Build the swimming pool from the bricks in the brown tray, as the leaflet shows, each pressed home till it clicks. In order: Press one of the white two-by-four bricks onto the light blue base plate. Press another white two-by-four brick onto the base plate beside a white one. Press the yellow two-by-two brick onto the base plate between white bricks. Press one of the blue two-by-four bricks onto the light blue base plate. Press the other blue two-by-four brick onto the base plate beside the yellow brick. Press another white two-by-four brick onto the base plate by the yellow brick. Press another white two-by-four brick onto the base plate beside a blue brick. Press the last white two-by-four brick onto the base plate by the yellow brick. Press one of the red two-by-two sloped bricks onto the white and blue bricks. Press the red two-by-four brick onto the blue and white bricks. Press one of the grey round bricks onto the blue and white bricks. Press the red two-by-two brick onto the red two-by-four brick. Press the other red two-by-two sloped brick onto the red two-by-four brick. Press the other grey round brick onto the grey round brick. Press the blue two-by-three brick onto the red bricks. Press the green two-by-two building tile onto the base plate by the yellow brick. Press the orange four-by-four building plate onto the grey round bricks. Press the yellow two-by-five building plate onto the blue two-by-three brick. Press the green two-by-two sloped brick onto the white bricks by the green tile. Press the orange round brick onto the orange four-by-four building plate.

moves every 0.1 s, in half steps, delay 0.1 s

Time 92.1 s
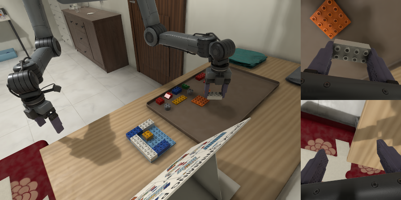C538 R392623375500600500591500459094e371571463 L564624409500600500599500484062e504570477

L423504404498538500500
L417506407498536502500
L408506415500536502500
L402506416500538500500
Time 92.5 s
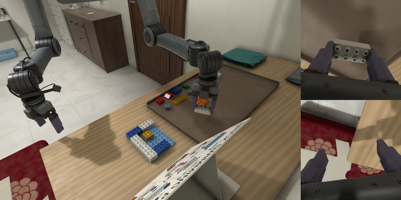C538 R392623375500600500591500459094e371571463 L546625388500600500590500456062e504568468

L396506420500538500500
L392506425500538500500
L393508433498534502500
L402510444498530502500
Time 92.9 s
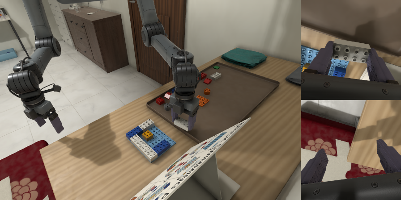C538 R392623375500600500591500459094e371571463 L522626371501600501573500432062e501564459

L433512463500520500500
L465512481500510500500
L489508493
hold
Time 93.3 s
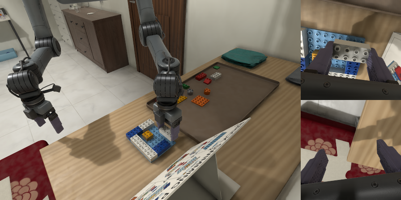C538 R392623375500600500591500459094e371571463 L509629364500600500564500423062e498561452

hold
hold
L500508502
L500520504
L500528502
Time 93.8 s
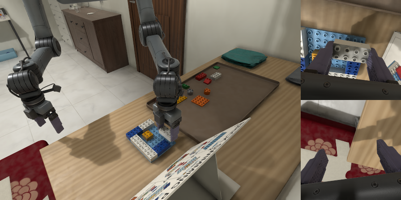C538 R392623375500600500591500459094e371571463 L509630364500600500564500423062e498561452

L500528500
L500518498
L500510498
L500504500
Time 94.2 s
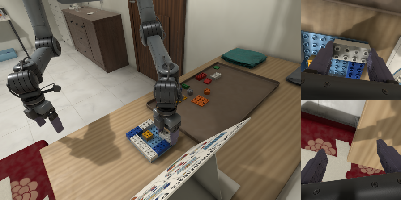C538 R392623375500600500591500459094e371571463 L509635364500600500564500423062e499561451

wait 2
L502502500
L502504502
L500506502
L500512506
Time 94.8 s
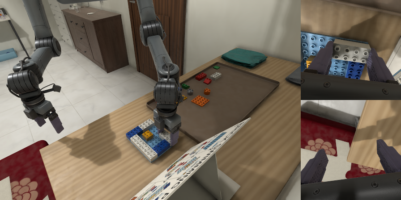C538 R392623375500600500591500459094e371571463 L509636364500600500564500423062e499561451

L497520510
L497526512
L497530514
L497526514
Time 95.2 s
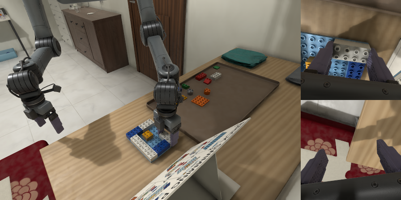C538 R392623375500600500591500459094e371571463 L509637364500600499564499423063e499561452

L497526514
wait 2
L497512508
L500502502502500500511
L500500500
hold
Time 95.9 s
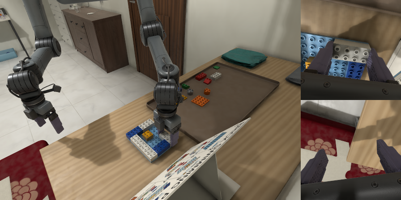C538 R392624375500600500591500459094e371572463 L509637364500600499564500423062e499561451

hold
hold
hold
L500496500
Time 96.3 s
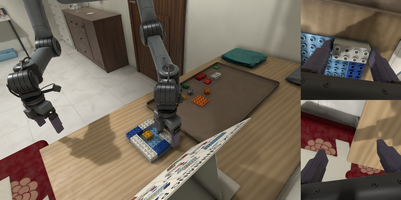C538 R392623375500600500591500459094e371571463 L509637364500600500564500423073e500560451

L500480500
L500464500
L500464502
L504470506500500500471
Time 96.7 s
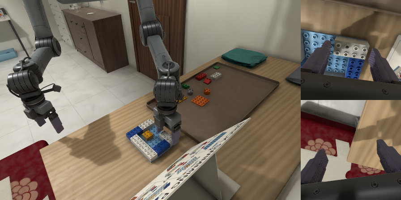C538 R392623375500600500591500459094e371571463 L509632364500600500564500423073e499561452

L518476525
L532482549
L550488576
L565492595
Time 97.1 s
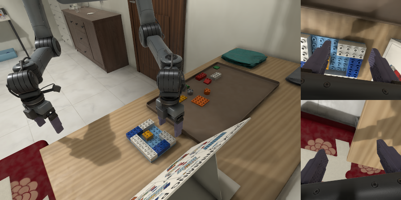C538 R392623375500600500591500459094e371571463 L513627370500600500564500423066e498565458

L572496604
L574498606
L574498606
L574500606
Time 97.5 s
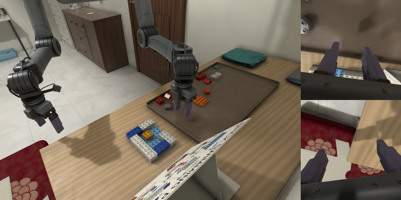C538 R392623376500600500591500459094e371571463 L529625392500600499564500423044e495571474

L572502606
L572502606
L572500604
L574500604502502500500
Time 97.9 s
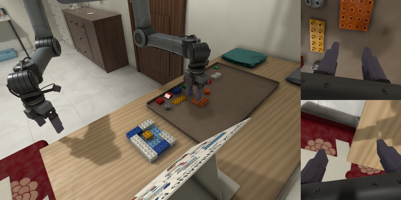C538 R392623376500600500591500459094e371571463 L546625416500600499564500423044e490573483

L574500606
L574502606
L572504604
L574504604500500498500
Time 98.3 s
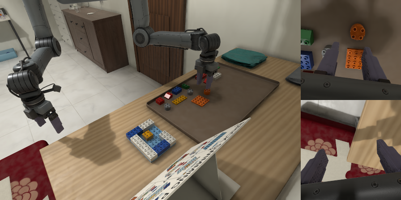C538 R392623375500600500591500459094e371571463 L562625439499600500563500422044e489573485

L574504606
L572506606
L567510598
L560512585
